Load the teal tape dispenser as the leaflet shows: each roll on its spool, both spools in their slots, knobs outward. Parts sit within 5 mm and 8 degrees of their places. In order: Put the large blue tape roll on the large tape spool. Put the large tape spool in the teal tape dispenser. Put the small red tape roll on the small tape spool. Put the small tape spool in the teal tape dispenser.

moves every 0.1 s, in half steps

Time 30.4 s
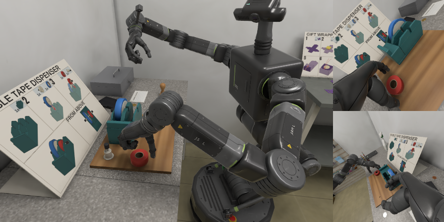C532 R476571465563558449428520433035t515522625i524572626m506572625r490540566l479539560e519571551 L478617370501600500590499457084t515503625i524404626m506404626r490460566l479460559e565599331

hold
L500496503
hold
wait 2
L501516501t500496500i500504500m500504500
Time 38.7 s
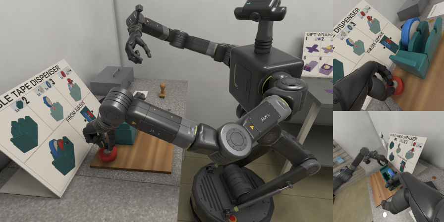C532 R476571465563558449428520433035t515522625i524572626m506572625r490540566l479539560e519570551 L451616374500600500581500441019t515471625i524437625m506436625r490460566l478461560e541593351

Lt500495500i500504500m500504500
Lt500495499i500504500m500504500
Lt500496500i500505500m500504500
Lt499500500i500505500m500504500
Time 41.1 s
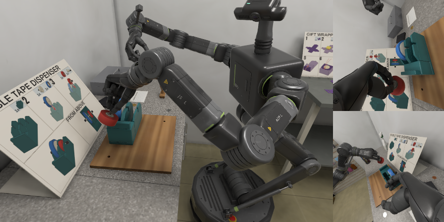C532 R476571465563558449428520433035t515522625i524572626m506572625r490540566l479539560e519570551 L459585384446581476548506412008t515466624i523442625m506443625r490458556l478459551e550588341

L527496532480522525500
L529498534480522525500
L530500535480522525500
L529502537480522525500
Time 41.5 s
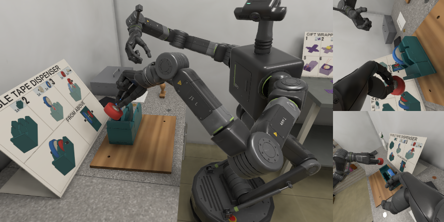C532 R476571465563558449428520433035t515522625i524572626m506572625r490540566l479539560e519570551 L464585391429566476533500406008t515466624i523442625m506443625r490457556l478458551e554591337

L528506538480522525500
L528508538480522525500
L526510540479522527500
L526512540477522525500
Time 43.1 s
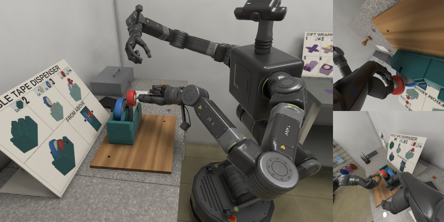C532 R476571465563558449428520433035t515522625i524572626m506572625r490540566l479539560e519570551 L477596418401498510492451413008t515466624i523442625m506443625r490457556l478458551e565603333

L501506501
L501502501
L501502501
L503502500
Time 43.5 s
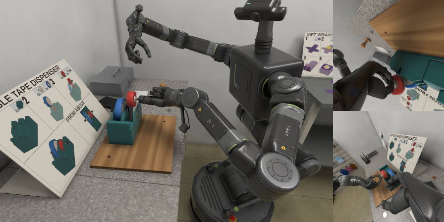C532 R476571465563558449428520433035t515522625i524572626m506572625r490540566l479539560e519570551 L477598418401497511492450414008t515466624i523442625m506443625r490457556l478458551e565604333

hold
hold
hold
L503504500500502503500
L501512499500502506500
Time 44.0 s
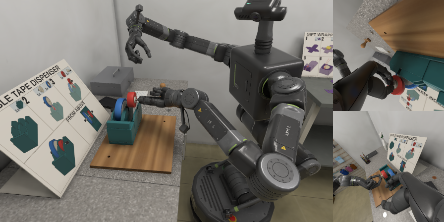C532 R476571465563558449428520433035t515522625i524572626m506572625r490540566l479539560e519570551 L477598418401497511492450414008t515466624i523442625m506443625r490457556l478458551e566604332

L501516499
L503514500500500503500
L503512500
L503514500
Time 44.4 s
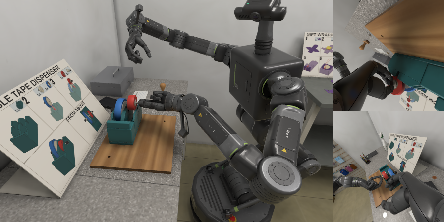C532 R476571465563558449428520433035t515522625i524572626m506572625r490540566l479539560e519570551 L477602418401495512492450414008t515466624i523442625m506443625r490457556l478458551e568606332

L503512500
L501512501
L501512501
L500514500
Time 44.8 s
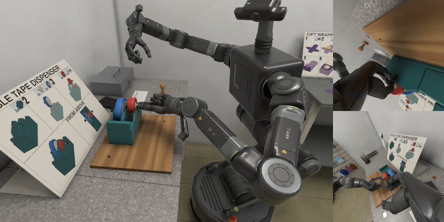C532 R476571465563558449428520433035t515522625i524572626m506572625r490540566l479539560e519570551 L477605418401495512492450414008t515466624i523442625m506443625r490457556l478458551e568608332

L500518500
L501522501
L501524501
L503522500
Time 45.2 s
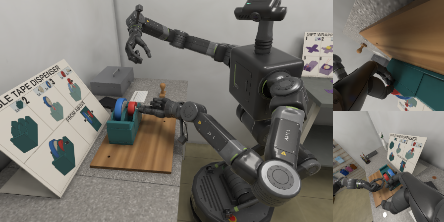C532 R476571465563558449428520433035t515522625i524572626m506572625r490540566l479539560e519570551 L477609418401495512492450414008t515466624i523442625m506443625r490457556l478458551e569610333

L503514500
L503506500
hold
L501500501
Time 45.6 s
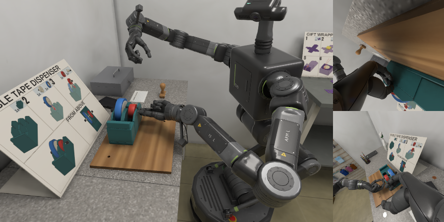C532 R476571465563558449428520433035t515522625i524572626m506572625r490540566l479539560e519570551 L477612418401495512492450414008t515466624i523442625m506443625r490457556l478458551e570611333

hold
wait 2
Lt501493498i500503499m500503499
L503500500t500499500i500501500m500501500
Lt500501500i500499500m500499500
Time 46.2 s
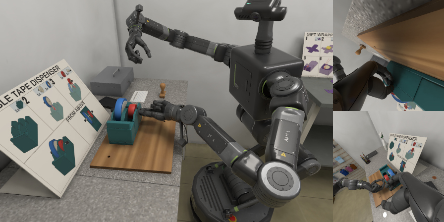C532 R476571465563558449428520433035t515522625i524572626m506572625r490540566l479539560e519570551 L477612418401495512492450414009t515466624i524442625m506443625r490457556l478458551e570612333

L504500498t500502500i499498500m500498500
L520494499t500502500i500497500m500497500
L538484496t500502500i500497500m500497500
L550464489496498499500t500508500i500491500m500491500r500502504l500501503
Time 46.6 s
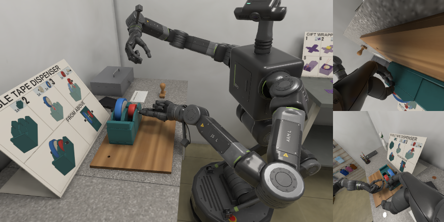C532 R476571465563558449428520433035t515522625i524572626m506572625r490540566l479539560e519570551 L480611417401495512492450414014t515469624i524439625m506440625r490457556l478458551e572611332

L550444483493496499500t500512500i500487500m500486500
L534422474491496498500r500502507l501502506
L516404464490494496500r500500504l500501504
L502394453490494496500r500500504l500500503
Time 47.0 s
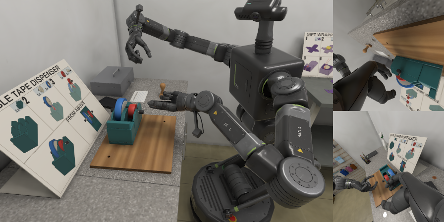C532 R476571465563558449428520433035t515522625i524572626m506572625r490540566l479539560e519570551 L487597412400497509494445417039t515480624i524427625m506426625r490459562l478461556e575600327

L491398449l500500502
L473416449503502500500r500500502
L459434453510506504500r500500502
L457454467513508506500l501500501
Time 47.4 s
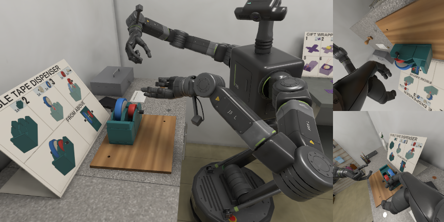C532 R476571465563558449428520433035t515522625i524572626m506572625r490540566l479539560e519570551 L482580402400497510493446416040t515481624i524426625m506426625r490459565l478461558e576591325

L465468482512506505500r500501501l501500501
L481484494
hold
hold
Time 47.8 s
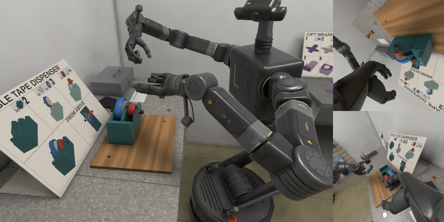C532 R476571464563558449428520433035t515522625i524572626m506572625r490540566l479539560e519570551 L477575399401495512492450414040t515481624i524426625m506426625r490460566l479461559e575592325

L504498501
hold
L501498501
hold
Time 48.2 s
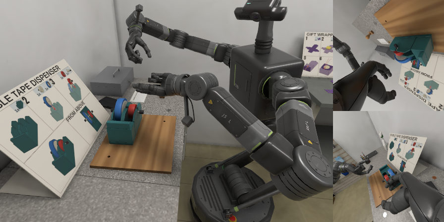C532 R476571465563558449428520433035t515522625i524572626m506572625r490540566l479539560e519570551 L477575399401495512492450414040t515481624i524426625m506426625r490460566l479461559e575592325

hold
hold
hold
hold
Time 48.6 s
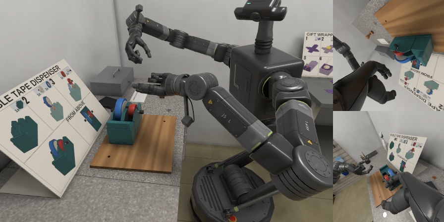C532 R476571465563558449428520433035t515522625i524572626m506572625r490540566l479539560e519570551 L477575399401495512492450414040t515481624i524426625m506426625r490460566l479461559e575592325

done
